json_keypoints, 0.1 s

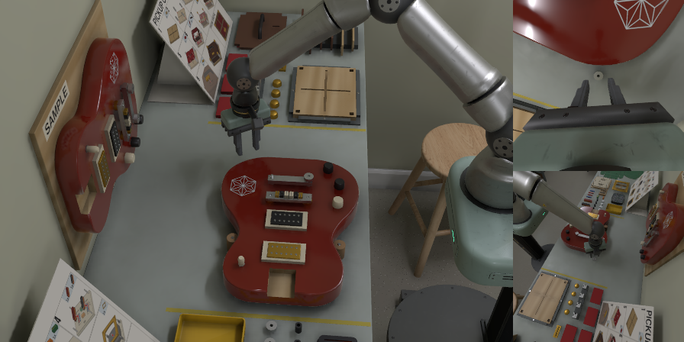R 621 -125 63, -1 0 -100, 86 50 -1, 35. Base. Camera 461 1102 1207, 8 -70 -70, -100 -9 -2
{"arm": {"points": [622.0, -125.2, 183.0, 597.0, -138.7, 63.2, 644.3, -111.1, 62.8]}, "base": [0.0, 0.0, 0.000]}

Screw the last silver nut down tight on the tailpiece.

{"arm": {"points": [621.1, -126.3, 163.0, 596.8, -140.0, 43.1, 644.2, -112.5, 42.9]}, "base": [0.0, -0.2, 0.000]}
